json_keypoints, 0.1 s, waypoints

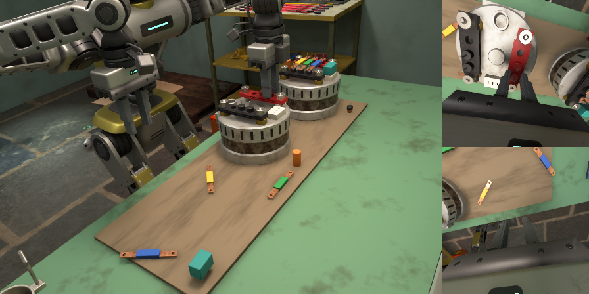R 360 -314 1034, 0 0 -100, 1 -100 0, 30. L 455 12 989, 0 0 -100, -2 100 0, 21. Base. Camera 890 -689 1338, -56 64 -52, 79 61 -10
{"right": {"points": [360.1, -314.1, 1153.5, 359.8, -289.0, 1033.6, 360.2, -338.5, 1033.5]}, "left": {"points": [455.1, 12.9, 1109.5, 454.9, 33.0, 989.4, 455.6, -8.4, 989.6]}, "base": [0.0, 0.0, 0.000]}

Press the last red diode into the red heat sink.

{"right": {"points": [360.2, -314.1, 1153.5, 360.1, -288.9, 1033.6, 360.4, -338.4, 1033.5]}, "left": {"points": [456.6, 11.6, 1111.5, 454.9, 33.0, 991.6, 455.6, -8.4, 991.4]}, "base": [0.0, -0.1, 0.000]}
